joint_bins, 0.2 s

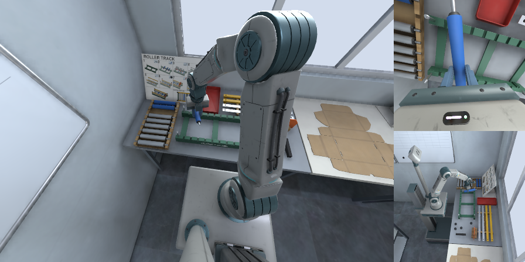R joints -18 25 14 114 -8 42 18, 451 224 152, -1 0 -100, 32 -95 -1, 27. Torso joints 554. Base. Camera -9 160 731, 52 7 -85, 14 -99 0

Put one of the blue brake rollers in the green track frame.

131 121 117 152 133 107 150 0 128 128 128 128
